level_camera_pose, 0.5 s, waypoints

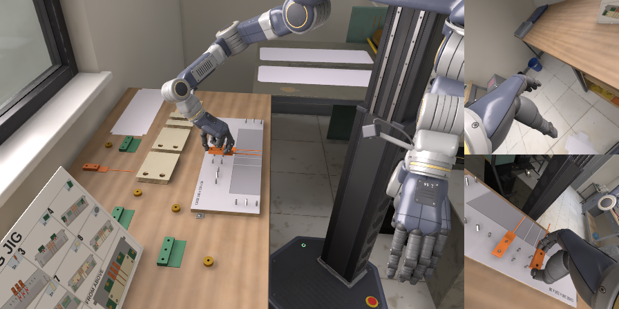R -45 676 941, 0 100 0, 99 0 -10, 44, tips 15 15 124, 24 75 125, 6 75 126, -10 43 56, -22 42 51. L 292 500 404, 0 100 0, 36 0 93, 96, tips 15 12 123, 21 -106 124, 4 -106 125, -13 -107 122, -28 -104 102. Base. Camera 1578, 0 60 80, 100 -1 0
R489669485500600500599500490044t500500500i500500500m500500500r500500500l500500500 L573625351500600500536500593096t500500500i500500500m500500500r500500500l500500500 B500500500

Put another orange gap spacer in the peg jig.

R489673486500600500599500489030t502523496i499488498m500488497r500499500l501499500 L573625351500600500537500593096
